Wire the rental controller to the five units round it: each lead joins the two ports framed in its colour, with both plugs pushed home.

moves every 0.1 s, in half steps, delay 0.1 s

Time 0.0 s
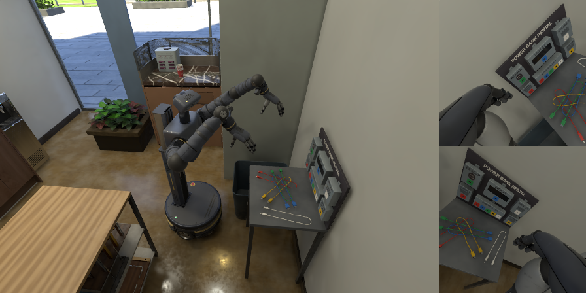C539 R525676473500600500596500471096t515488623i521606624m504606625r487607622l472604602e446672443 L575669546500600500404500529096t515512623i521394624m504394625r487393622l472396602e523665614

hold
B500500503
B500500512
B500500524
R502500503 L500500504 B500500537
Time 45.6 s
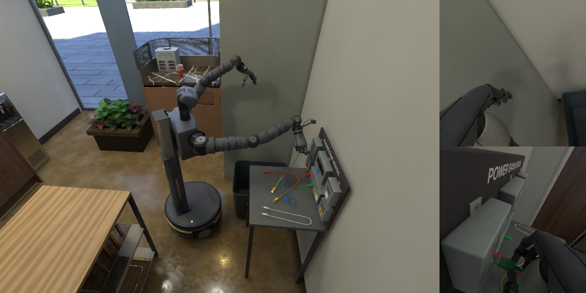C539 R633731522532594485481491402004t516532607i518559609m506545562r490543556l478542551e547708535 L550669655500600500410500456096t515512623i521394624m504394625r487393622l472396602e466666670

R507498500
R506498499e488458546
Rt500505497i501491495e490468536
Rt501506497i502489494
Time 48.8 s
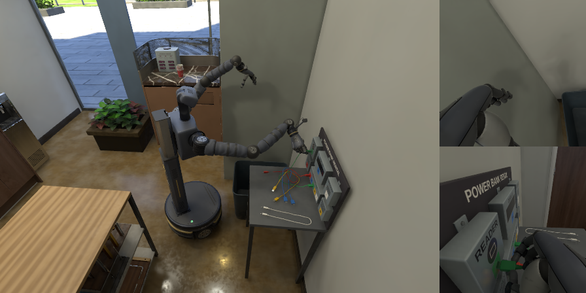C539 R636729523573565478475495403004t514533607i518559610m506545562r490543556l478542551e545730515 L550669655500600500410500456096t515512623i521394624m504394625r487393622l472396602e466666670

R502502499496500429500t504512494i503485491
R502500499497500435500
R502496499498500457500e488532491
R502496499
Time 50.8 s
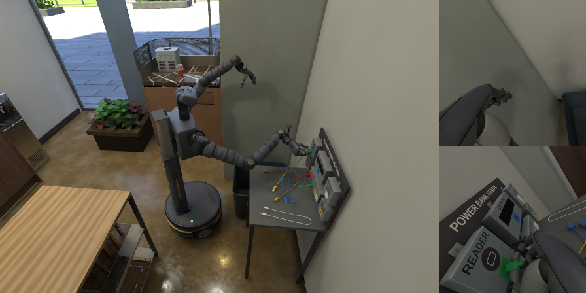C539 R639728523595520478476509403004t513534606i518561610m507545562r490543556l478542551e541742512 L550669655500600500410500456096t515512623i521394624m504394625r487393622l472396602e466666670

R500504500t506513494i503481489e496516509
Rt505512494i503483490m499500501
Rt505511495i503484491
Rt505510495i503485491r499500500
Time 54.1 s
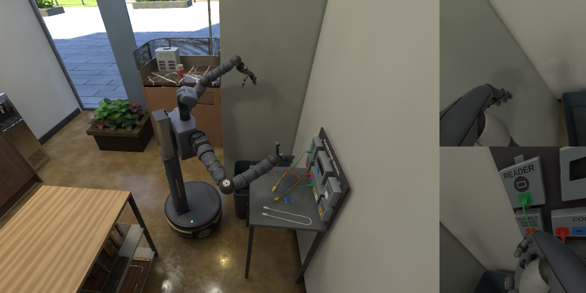C539 R599743528493560579600505505021t517522607i517572607m506544575r490540566l479539560e507734458 L550669655500600500410500456096t515512623i521394624m504394625r487393622l472396602e466666670

R472534507485426495500
R471536510483426491500
R473536509485428490500
R473536509489428488500
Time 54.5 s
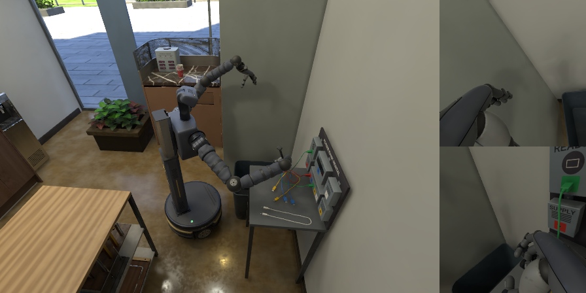C539 R592751529458569559584504555021t517522607i517572607m506544575r490540566l479539560e518740470 L550669655500600500410500456096t515512623i521394624m504394625r487393622l472396602e466666670

R473538509490428487500e556504560
R474540508489428485500e552494558
R474540508491428484500
R474540508494430482500
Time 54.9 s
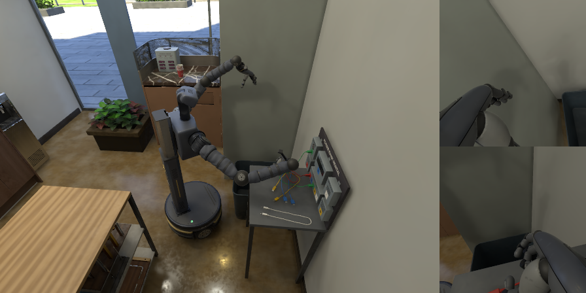C539 R586760529442577527544502590021t517522607i517572607m506544575r490540566l479539560e530741483 L550669655500600500410500456096t515512623i521394624m504394625r487393622l472396602e466666670

R478540506497432483500e533492550
R482536506499440487500e528480537
R489530504500452488500e521478525
R494520501499468491500e513484515
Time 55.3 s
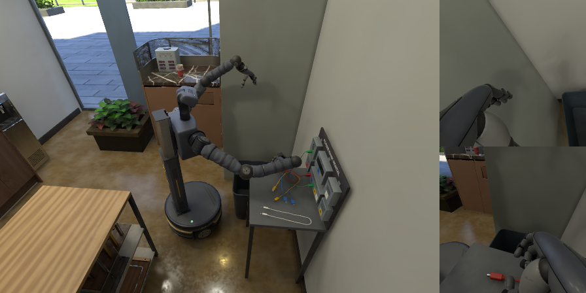C539 R582768529445583501502500600021t517522607i517572607m506544575r490540566l479539560e535738491 L550669655500600500410500456096t515512623i521394624m504394625r487393622l472396602e466666670

R498510501e507492508
hold
R500500500500500500500
hold
hold
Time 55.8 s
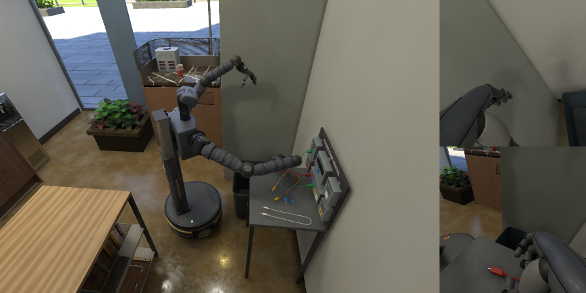C539 R582769529446584498496500600021t517522607i517572607m506544575r490540566l479539560e536736492 L550669655500600500410500456096t515512623i521394624m504394625r487393622l472396602e466666670

R484526500500502496500t501505499i501495500
R469552499500502493500
R467558496501502495500i501495501
R477548497t500502500i500495500
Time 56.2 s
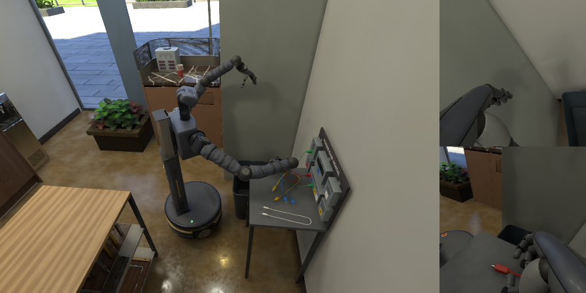C539 R578778529449586498497500600014t517527606i518567608m506544574r490540566l479539560e531741486 L550669655500600500410500456096t515512623i521394624m504394625r487393622l472396602e466666670

R488532500i500495500
R497518502t500502501i500495500
R501508502t500503500i500495500
Rt500504500i501495500
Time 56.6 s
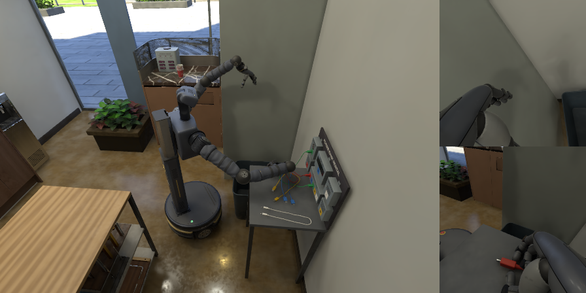C539 R576782529449586499497500600009t518529606i518561608m506544574r490540566l479539560e530743485 L550669655500600500410500456096t515512623i521394624m504394625r487393622l472396602e466666670

Rt500504500i501495500
Rt500504500i501495500
Ri500495500
Rt500499500i500499500
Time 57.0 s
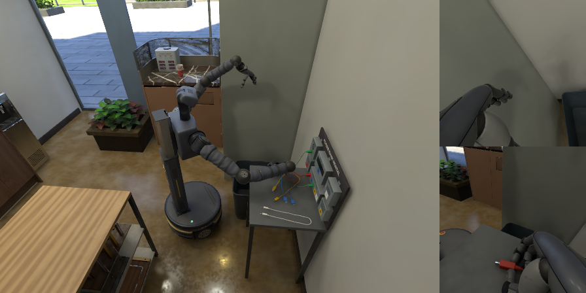C539 R576782529449586499497500600003t518532607i519556609m506544574r490540566l479539560e530743485 L550669655500600500410500456096t515512623i521394624m504394625r487393622l472396602e466666670

Rt500505498i501495497m500500498r500500499l500500499
Rt501510495i502490494m500500497r500500497l500500497
R500500500t501513494i502488493m500500497l501500497
R502486508500508500500m500500497r500500497
R505472516503518501500t500510495i501489494m500500497r500500497l501501497
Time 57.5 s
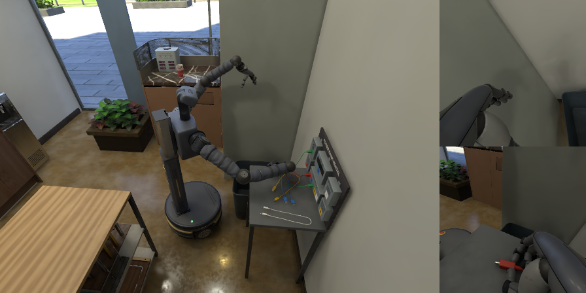C539 R576782529449586499498500600001t518534606i520556608m506544571r490540563l479539557e529743484 L550669655500600500410500456096t515512623i521394624m504394625r487393622l472396602e466666670

R507466517504534500500t500506497i500493496m500500497
R509468516504546500500t500505497i501494496m500500497r500500497l500500498
R514468513506552499500i502493496m500500497r500501497l500500498e461482444
R518470511506556499500m500500497l500500498
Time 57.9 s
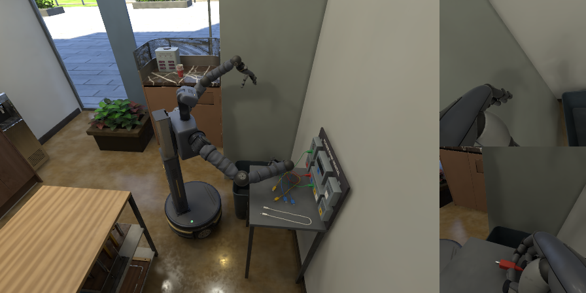C539 R578776534451586515524497597001t518534606i519556609m506544567r490540560l479540554e524741476 L550669655500600500410500456096t515512623i521394624m504394625r487393622l472396602e466666670

R520472511506556499500t500506497i501492496m500500497r500501498l500501498
R523474512505556497500t500507496i501491495r500501498
R526478508507556496500t500506497i501492496m500501498l500501499
R527480507506556494500t500507497i501491495r500501499l500501499
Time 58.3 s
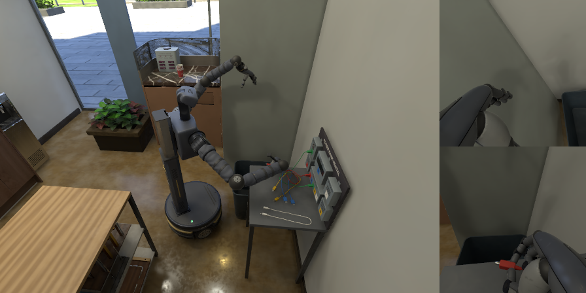C539 R584770537463586536561493579001t518534606i519556609m506544564r490541557l478540552e516735465 L550669655500600500410500456096t515512623i521394624m504394625r487393622l472396602e466666670

R529484506504556495500t501508496i501490494r499501499
R532486507504554495500t501507497i501491495r499501499l500501499
R533488504504554495500t501506497i502492496r500501499
R533488504501556495500t500505497i501493496
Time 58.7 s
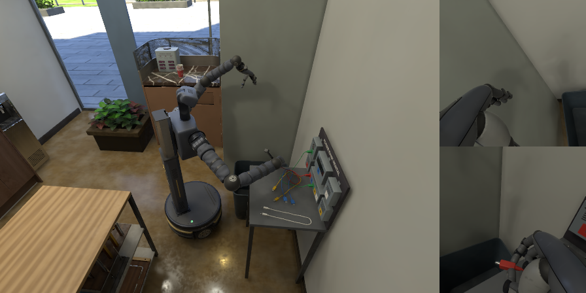C539 R591766539484585550587488548002t518534607i518556609m506545563r490542556l478542551e510727459 L550669655500600500410500456096t515512623i521394624m504394625r487393622l472396602e466666670

R532490503501556495500r500501500
R532490503503554494500t500506497
R532492503503554494500t500505497
R534494503501554495500
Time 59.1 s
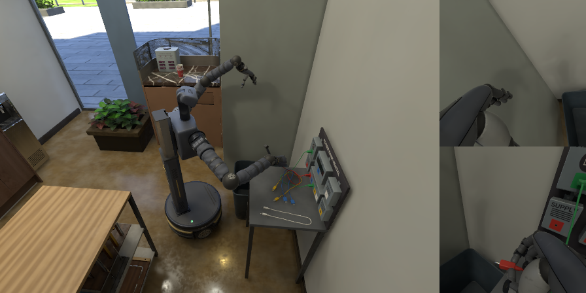C539 R598764539508585552598484511002t518534607i518556609m506545563r490543556l478542551e510725459 L550669655500600500410500456096t515512623i521394624m504394625r487393622l472396602e466666670

R537494500500556493500
R537494500499558491500
R536494498498558492500t501507496i502492495
R537494497499556494500t501508496i502491494
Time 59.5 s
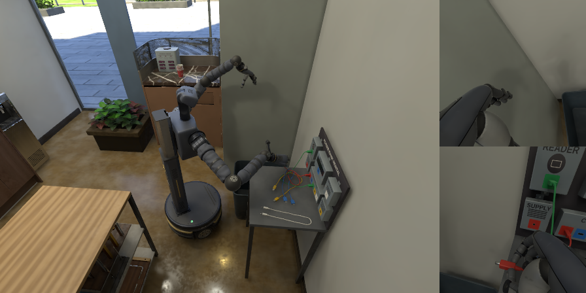C539 R607763540532583545593479471002t518534607i518556609m506545563r490543556l478542551e515737466 L550669655500600500410500456096t515512623i521394624m504394625r487393622l472396602e466666670

R538498494497556495500t501509495i502490493e543558567
R536500495497558495500t501510495i502489493e547548574
R535500493495556496500t501511494i503488493e547544581
R534500492495556496500e546538587
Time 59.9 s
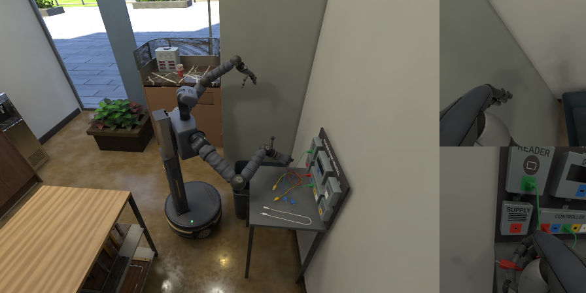C539 R615762538551582526573475437002t519534607i518556608m506545563r490543556l478542551e524748481 L550669655500600500410500456096t515512623i521394624m504394625r487393622l472396602e466666670

R533500490495556496500e545526590
R534500487494556497500
R532500484494556497500
R530500480494556497500
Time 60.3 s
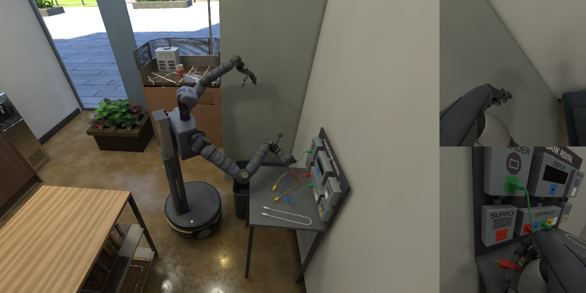C539 R623762534558581501541471414002t519534607i518556609m506545563r490543556l478542551e533752500 L550669655500600500410500456096t515512623i521394624m504394625r487393622l472396602e466666670

R526500478494556497500
R523502475493554500500t500508496i502491495
R516500475495548499500t500509495i502490494
R510500478495538499500t500508496i502491495
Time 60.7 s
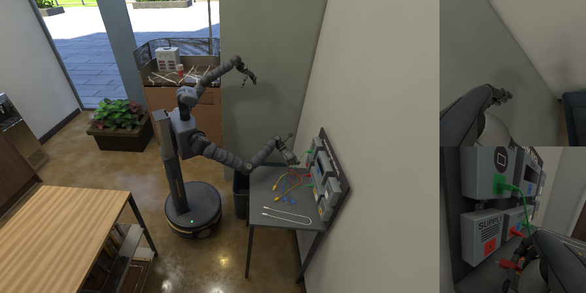C539 R628762528554580474504467406002t519534607i519556609m506545563r490543556l478542551e539748518 L550669655500600500410500456096t515512623i521394624m504394625r487393622l472396602e466666670

R504500486497522499500t499506497i501493496
R500500493498508501500
hold
R500500500500500500500
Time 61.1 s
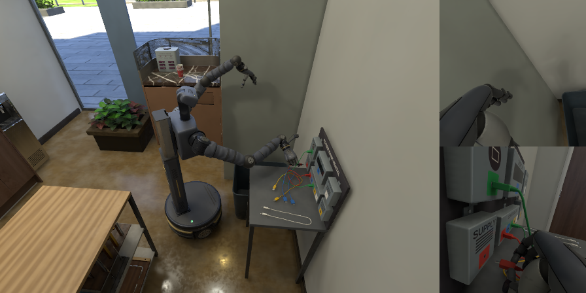C539 R629762525550579465491465407002t518534607i518556609m506545563r490543556l478542551e541746522 L550669655500600500410500456096t515512623i521394624m504394625r487393622l472396602e466666670

hold
hold
hold
hold
hold
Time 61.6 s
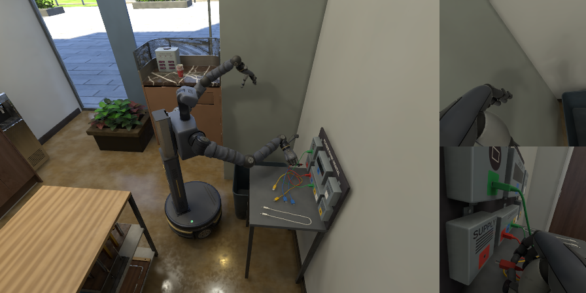C539 R629762526550579465491465407002t518534607i518556609m506545563r490543556l478542551e541746522 L550669655500600500410500456096t515512623i521394624m504394625r487393622l472396602e466666670

hold
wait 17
R511498498499502498500
R519498496499504498500
R523498496501506497500
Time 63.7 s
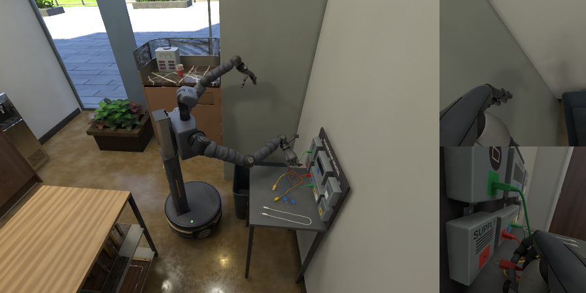C539 R630762525551579464489465407002t518534607i518556609m506545563r490543556l478542551e542745525 L550669655500600500410500456096t515512623i521394624m504394625r487393622l472396602e466666670

R521500497501506497500
R515498498
R509498499
R509498499
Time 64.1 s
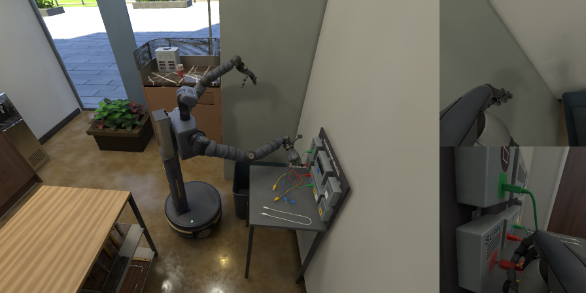C539 R634762525550578463486465407002t518534607i518556609m506545563r490543556l478542551e543741529 L550669655500600500410500456096t515512623i521394624m504394625r487393622l472396602e466666670

R509500499
hold
Ri502492496
Rt501508496i502491495
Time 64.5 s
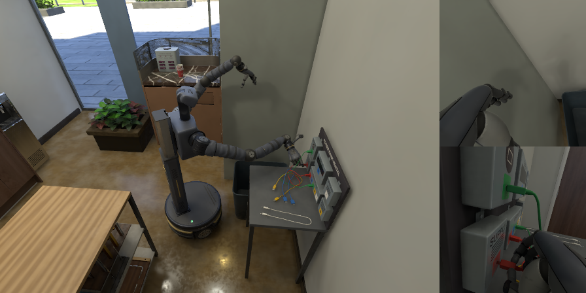C539 R636762525550578463486465407002t518534607i518556609m506545563r490543556l478542551e543740531 L550669655500600500410500456096t515512623i521394624m504394625r487393622l472396602e466666670

Rt501509496i502490495
Rt501510495i502489494
Rt501511494i502488493
Rt501512494i500487492
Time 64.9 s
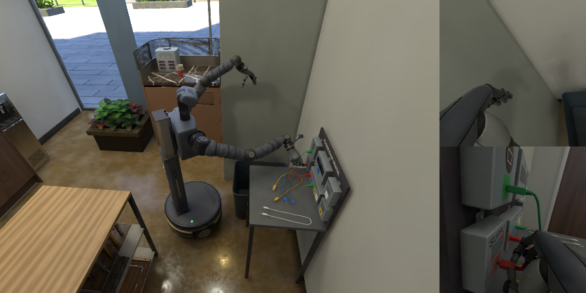C539 R635762524550578463486465407001t518534606i523556609m506545563r490543556l478542551e543740530 L550669655500600500410500456096t515512623i521394624m504394625r487393622l472396602e466666670

hold
R500500500499498494500t502510495i502489493m500500499
R500498500496490472500t501506497i501493496
R500498500491482448500e478554430
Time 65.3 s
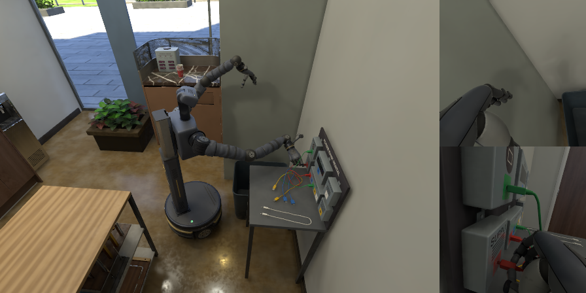C539 R636762525554576463486465407002t518534607i518556609m506545562r490543556l478542551e542744527 L550669655500600500410500456096t515512623i521394624m504394625r487393622l472396602e466666670

R501500497487476429500i502492496
R499502498487472422500t501507496
R498502501487472426500t501508496i502490495m500500501
R501500502490476439500t501506497i501492495
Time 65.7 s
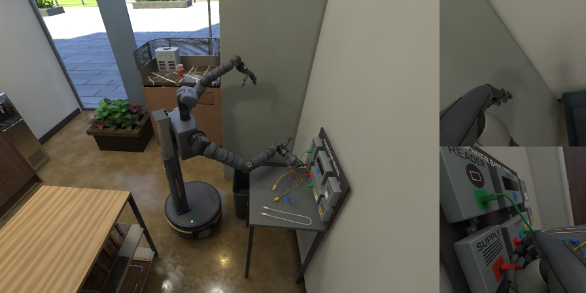C539 R637761525589535471484465408002t517534607i519556609m506545562r490543556l478542551e535755512 L550669655500600500410500456096t515512623i521394624m504394625r487393622l472396602e466666670

R499500503493486465500
R499498503497494488500t501507497i501491495
Rt502508496i502490494
Rt502510495i502489493
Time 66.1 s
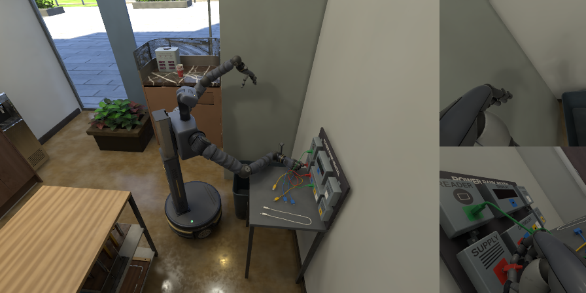C539 R638760525597514479485464408002t516534607i518556610m506545562r490543556l478542551e533757510 L551669655500600500410500456096t515512623i521394624m504394625r487393622l472396602e466666670

Rt502511494i502487492
R501498502t504518489i504481486m500500502r500499501l501499501
R505498501500504500500t505526482i506474478
R509496504t505528480i505473476m500500501
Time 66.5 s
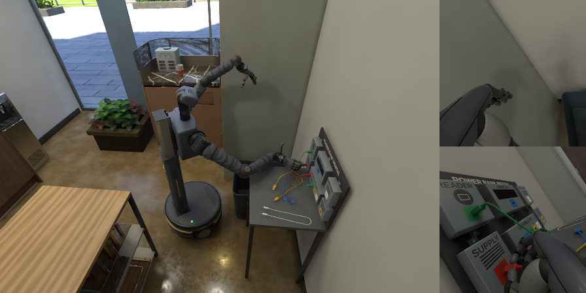C539 R638760525597514478485464408001t516534606i519556610m506545563r490543556l478541551e534757511 L550669655500600500410500456096t515512623i521394624m504394625r487393622l472396602e466666670

R514498501r500501500l500501500
R518500499
R522502499
R524502498
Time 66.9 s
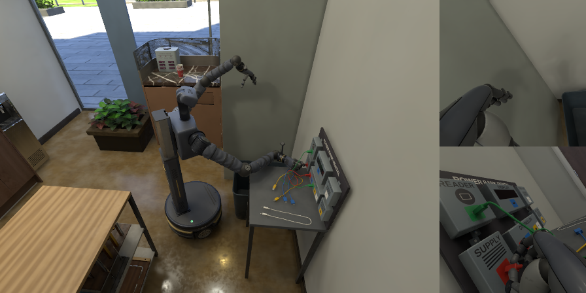C539 R639759525596514477483464408001t515535606i519557610m506545563r490543556l478542551e535756514 L550669655500600500410500456096t515512623i521394624m504394625r487393622l472396602e466666670

R528504496
R528504496
R527504494
hold
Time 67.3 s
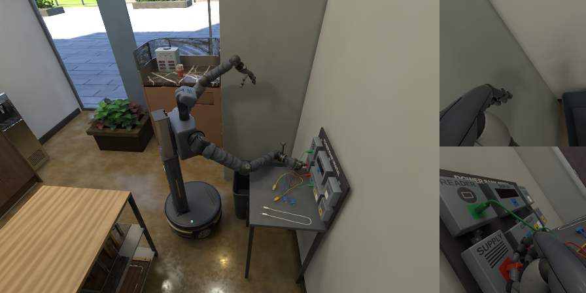C539 R640760526596513477483465408000t514536605i519558609m506545562r490543556l478542551e535756515 L549669655500600500410500456096t515512623i521394624m504394625r487393622l472396602e466666670

hold
R511504496t506524485i506471479m500500501r500500499
R500504500t506520488i505474483l500500499
R498504501500500500500t505517491i504478486
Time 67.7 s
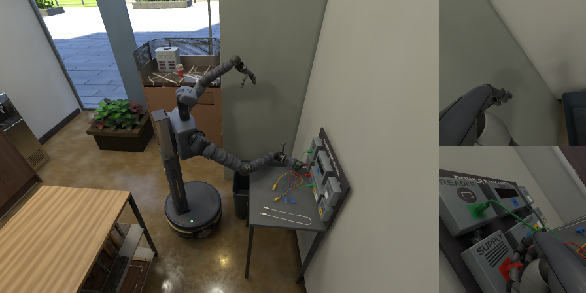C539 R640760526596513477483465408000t515536606i519558610m506545562r490543556l478542551e535756514 L550669655500600500410500456096t515512623i521394624m504394625r487393622l472396602e466666670

Rt505514492i504481488
Rt504513493i503483489
R501506502t504512494i503484490
Rt504511495i503485491
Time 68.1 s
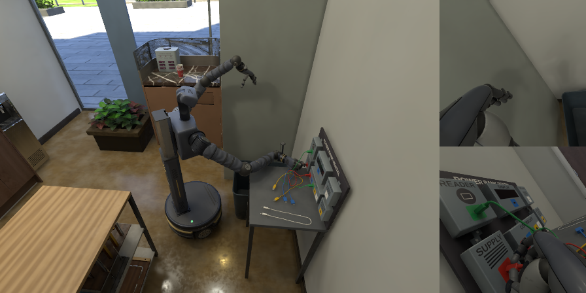C539 R640759526596513477483465408001t515535606i518557610m506545562r490543555l478542550e535756514 L550669655500600500410500456096t515512623i521394624m504394625r487393622l472396602e466666670

Rt504510495i503486491
Rl500500501
Rt503505497i502492494m500499503r500499502l501499502
Rt502497500i500503497m500499506r500498506l501499503
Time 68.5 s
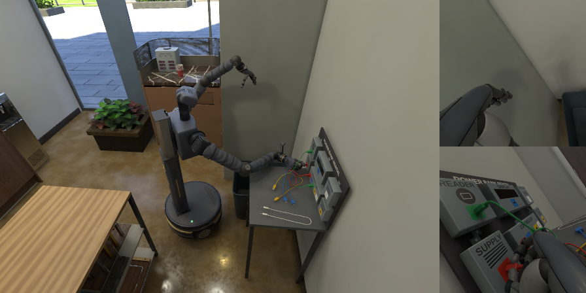C539 R640760526596513477483465408001t516535606i518557610m506545562r490543556l478542551e535756514 L550669655500600500410500456096t515512623i521394624m504394625r487393622l472396602e466666670

Rt501491501i499511497m500498509r500497507l501498507
Rt500490500i498512498m500500507r500498508l500499504
Rt500492500i499510499m500500509
Ri499503500m500501511l500500502
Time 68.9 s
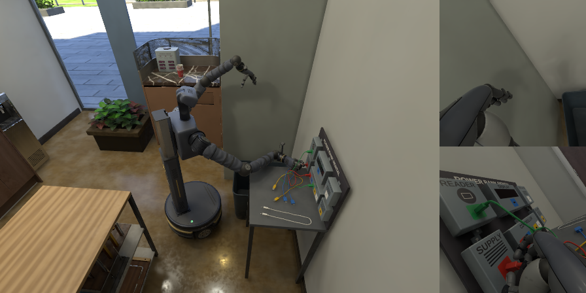C539 R639760527597513477483465408016t517526606i517570607m506543569r490540565l478540556e534757514 L550669656500600500410500456096t515512623i521394624m504394625r487393622l472396602e466666670

Rm500501511r500501502
R501500497
R477496504i500499500m499503507l500500501e495500480
R449490511e486508464
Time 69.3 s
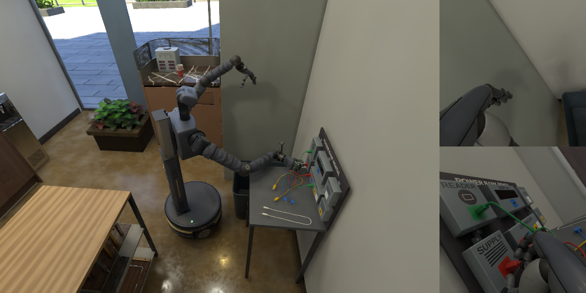C539 R637759528597513477483465408017t517524606i517570607m506543577r490541567l478540559e534757512 L550669656500600500410500456096t515512623i521394624m504394625r487393622l472396602e466666670

R420474521501502502500r500500499e471530466
R402454531503504501500m500500499l501499501e460550484
R398436531504508500500m500499498e459556505
R403426528504510500500m500499498e463556528
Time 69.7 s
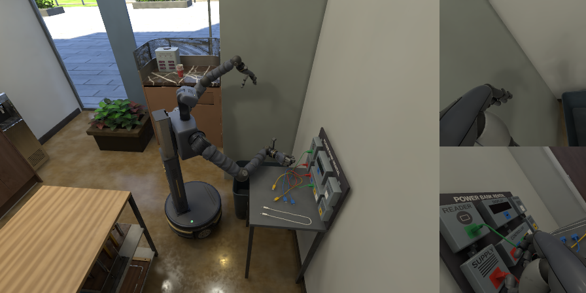C539 R618750533596514475481467408018t517524606i517569607m506545579r490541566l479539560e527765508 L550669655500600500410500456096t515512623i521394624m504394625r487393622l472396602e466666670

R412418523504510500500m500499498e468550549
R419412519506512499500m500499498e472544567
R424406516506512499500m500500498e478536586
R427402517506512499500m500500498e480526602
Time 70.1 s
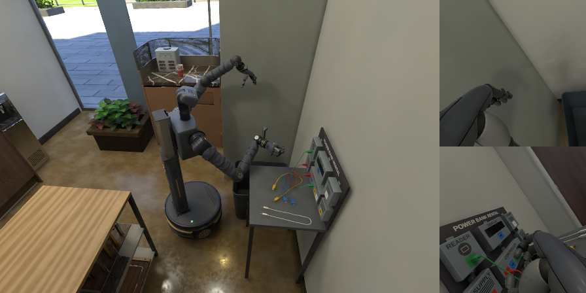C539 R600732537594515470475471408017t517524606i517569607m506543576r490541566l479539560e521775521 L550669655500600500410500456096t515512623i521394624m504394625r487393622l472396602e466666670

R431398517505512497500m500500498e489508605
R435396515505512497500e511482586
R440396512504512500500
R443400510504510500500
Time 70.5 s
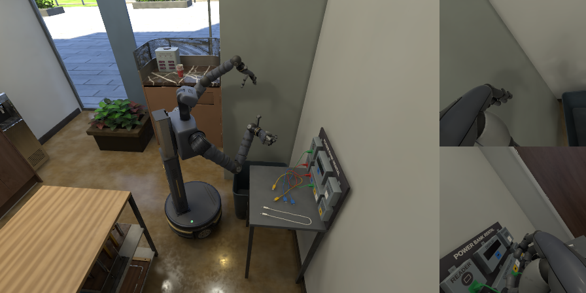C539 R586710540591516463467475409017t517524606i517569607m506543574r490541566l479539560e522772540 L550669655500600500410500456096t515512623i521394624m504394625r487393622l472396602e466666670

R454418508503508498500
R467440507503506498500
R483468503
R496490500
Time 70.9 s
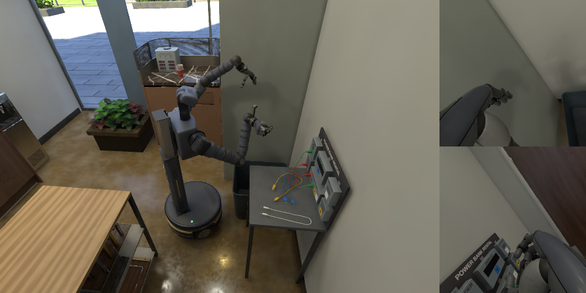C539 R579697542590517459463477410017t517524606i517569607m506543574r490541566l479539560e527764547 L550669655500600500410500456096t515512623i521394624m504394625r487393622l472396602e466666670

hold
hold
hold
R498492501e503492494 L498492501e497490499
R500478500e502476496 L500478500e497476499
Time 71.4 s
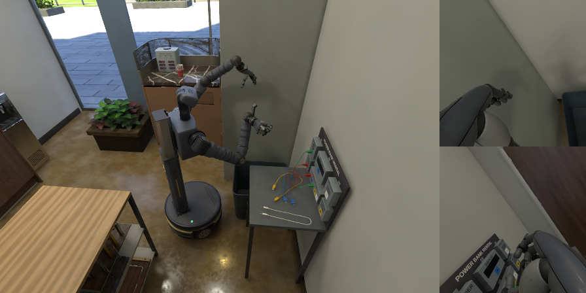C539 R579697542590516459463477410017t517524606i517569607m506543574r490541566l479539560e528764547 L550669655500600500410500456096t515512623i521394624m504394625r487393622l472396602e466665670

R499462498e502462499 L499462498e500462500
R499452498e501454502 L499450498e501456497
R498446501e504450502 L498446501e500452493
R500452500e502454503 L500452500e500456496
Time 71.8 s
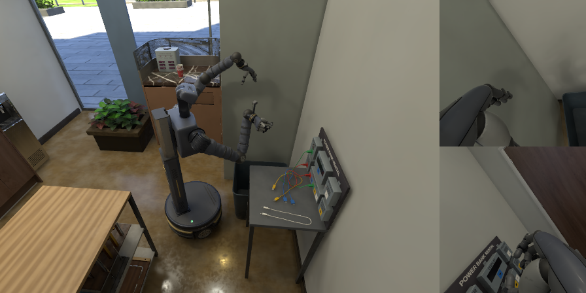C539 R579688541590516459463477410017t517524606i517569607m506543574r490541566l479539560e528754547 L550660655500600500410500456096t515512623i521394624m504394625r487393622l472396602e466656669

R500456500e501458502 L500456500e501458497
R500460500e500460500 L500460500e500460500
R500462500e499462498 L499462498e499460503
R500460500e499460498 L499460498e501460502
